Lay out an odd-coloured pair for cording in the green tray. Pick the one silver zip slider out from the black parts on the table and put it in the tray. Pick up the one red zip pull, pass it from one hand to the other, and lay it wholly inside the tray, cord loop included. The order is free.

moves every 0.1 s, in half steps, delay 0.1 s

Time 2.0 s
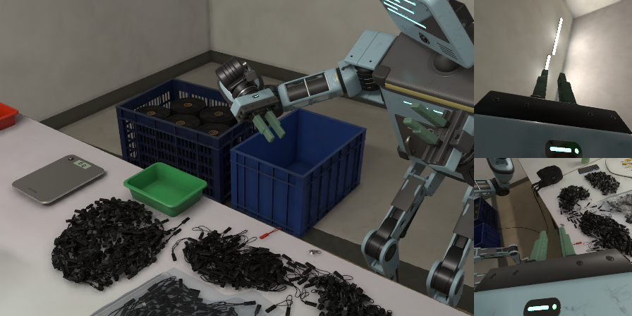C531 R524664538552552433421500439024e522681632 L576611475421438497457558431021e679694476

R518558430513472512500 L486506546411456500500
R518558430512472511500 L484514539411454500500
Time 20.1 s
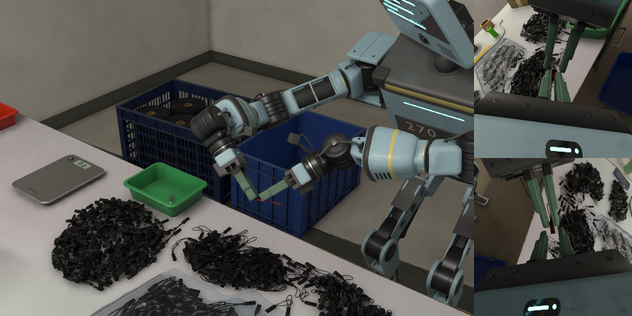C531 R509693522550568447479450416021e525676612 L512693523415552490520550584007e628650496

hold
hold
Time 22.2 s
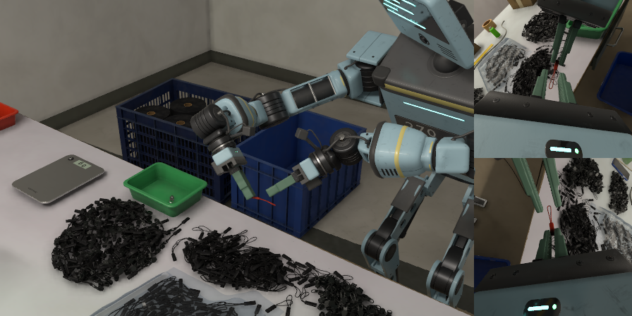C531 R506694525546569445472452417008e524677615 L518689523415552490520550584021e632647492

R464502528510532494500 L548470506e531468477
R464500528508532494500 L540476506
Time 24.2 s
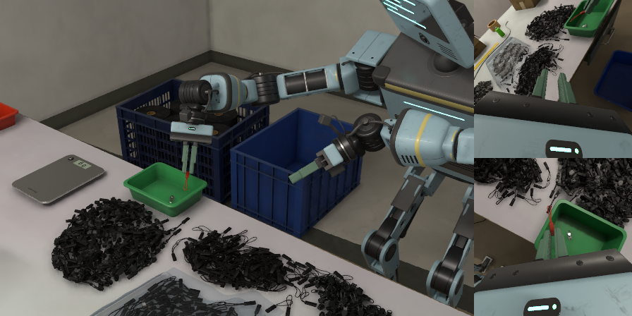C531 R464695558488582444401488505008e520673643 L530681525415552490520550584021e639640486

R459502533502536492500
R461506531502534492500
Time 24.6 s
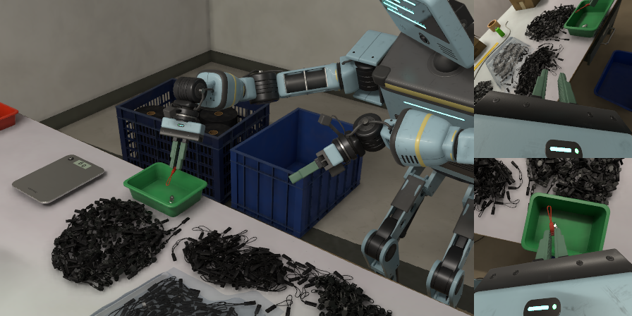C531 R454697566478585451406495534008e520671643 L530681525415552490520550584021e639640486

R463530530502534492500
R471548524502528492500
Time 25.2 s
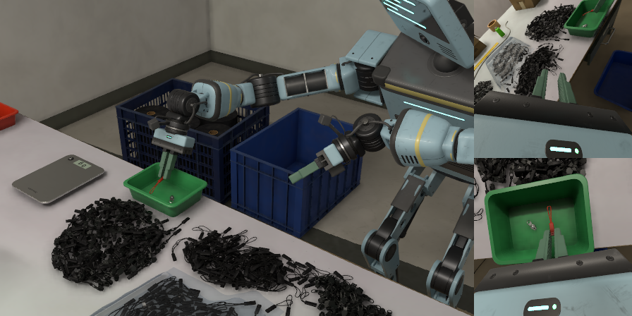C531 R446710572472587459418500557008e521675643 L530682525415552490520550584021e639640486

R500526500
R500512500
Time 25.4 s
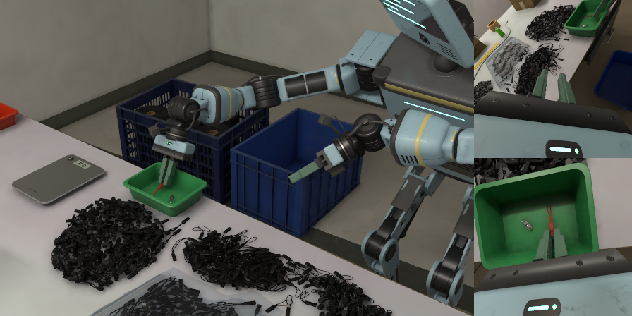C531 R446715573471587460418500557008e521677643 L530681525415552490520550584021e639640486

R500504500
hold
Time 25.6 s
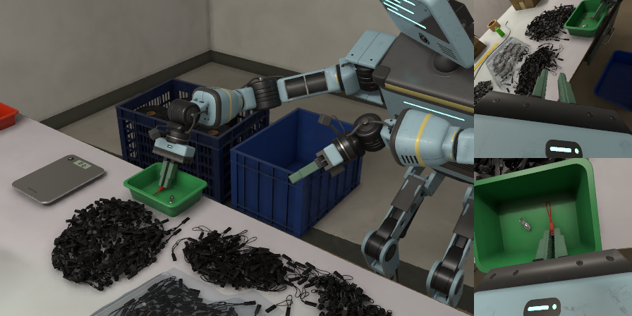C531 R446716573471587459418500557008e522677643 L530681525415552490520550584021e639640486

hold
R500500500500500500510
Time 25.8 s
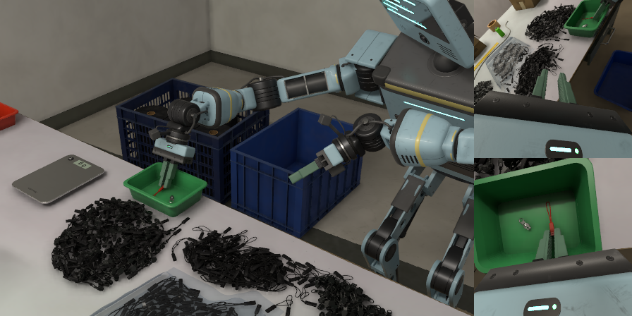C531 R446716573471587459418500557008e522677643 L530681525415552490520550584021e639640486

hold
hold
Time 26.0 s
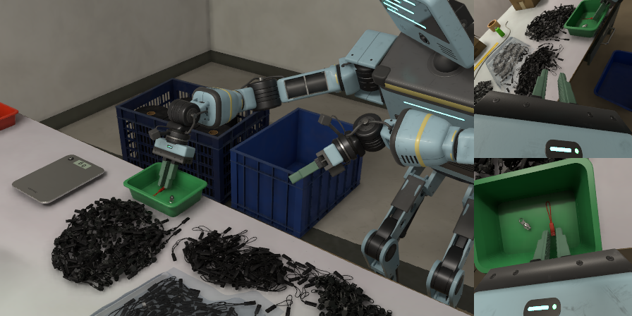C531 R446716573471587459418500557018e522677643 L530681525415552490520550584021e639640486

hold
hold
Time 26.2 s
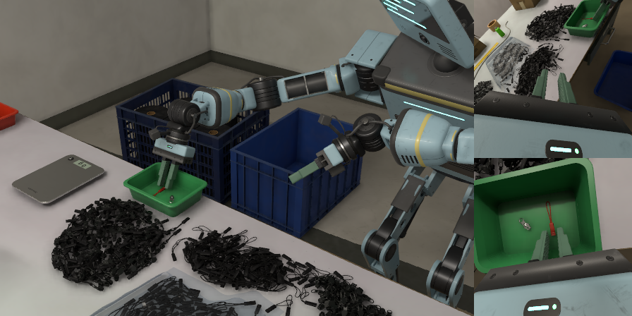C531 R446716573471587459418500557018e522677643 L530681525415552490520550584021e639640486

hold
R502484500
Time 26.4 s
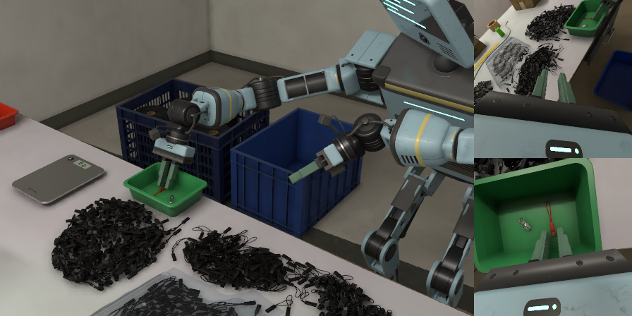C531 R446716573471587459418500557018e522677643 L530681525415552490520550584021e639640486

R503468503
R503450505
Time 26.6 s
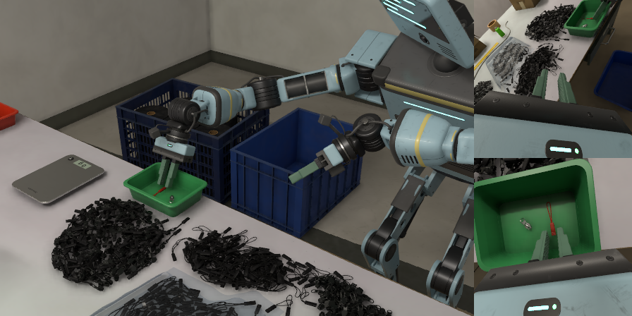C531 R446714573471587459418500557018e521677643 L530682525415552490520550584021e639640486

R504438507
R509426513
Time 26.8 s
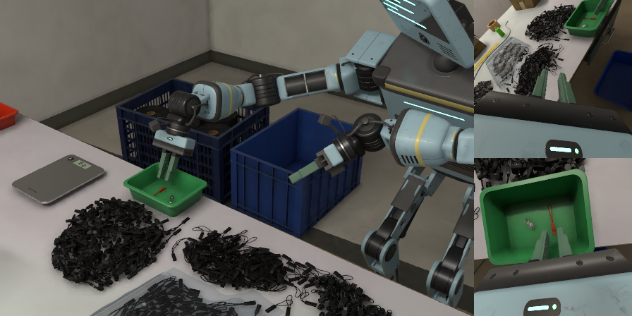C531 R446708573471587459418500557018e521675644 L530681525415552490520550584021e639640486

R511420515
R510424517
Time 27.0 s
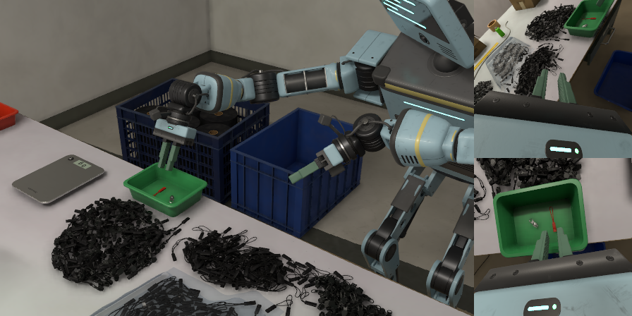C531 R448700575471587459418500557018e521672645 L530682525415552490520550584021e639640486

R511436513
R510450511
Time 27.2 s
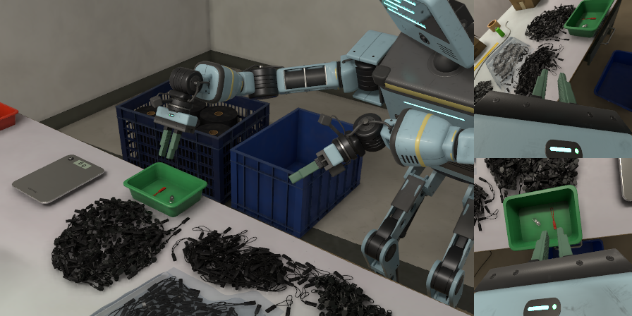C531 R449690577471587459418500557018e520668647 L530681525415552490520550584021e639640486

R506464510
R503482505
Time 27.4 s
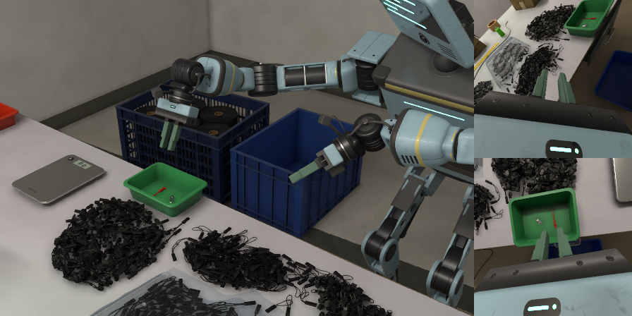C531 R450687578471587459418500557018e520667648 L530681525415552490520550584021e639640486

hold
hold
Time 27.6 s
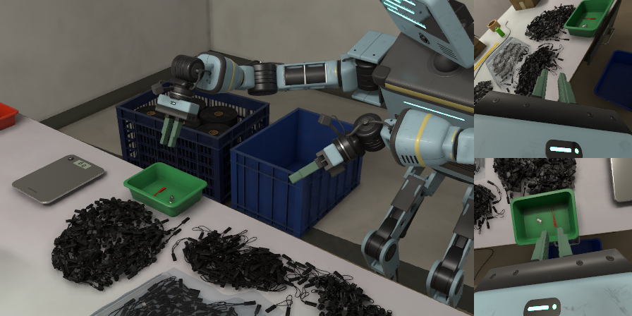C531 R450685578471587459418500557018e520666648 L530681525415552490520550584021e639640486

R500502500
hold
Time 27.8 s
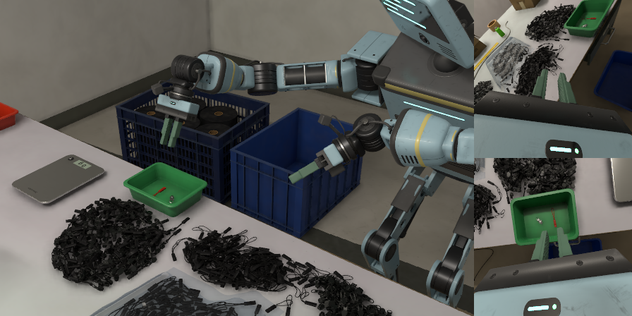C531 R450685578471587459418500557018e520666648 L530682525415552490520550584021e639640486

hold
hold
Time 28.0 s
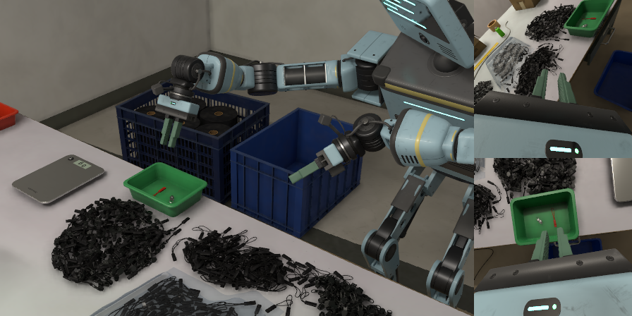C531 R450686578471587459418500557018e520666648 L530681525415552490520550584021e639640486

hold
hold
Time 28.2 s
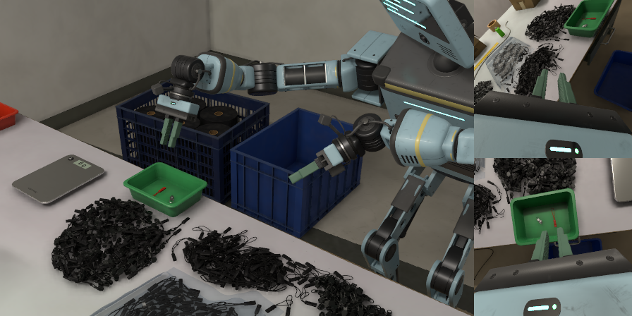C531 R450686578471587459418500557018e520666648 L530681525415552490520550584021e639640486

hold
hold
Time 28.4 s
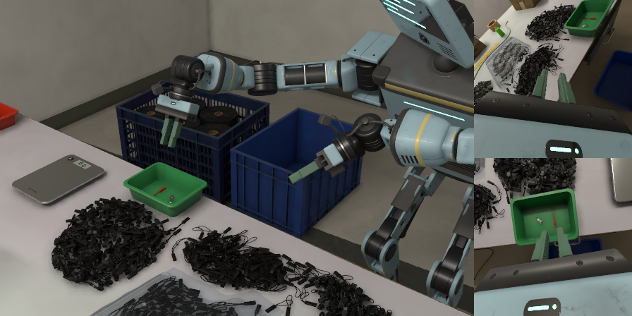C531 R450686578471587459418500557018e520666648 L530681525415552490520550584021e639640486

done
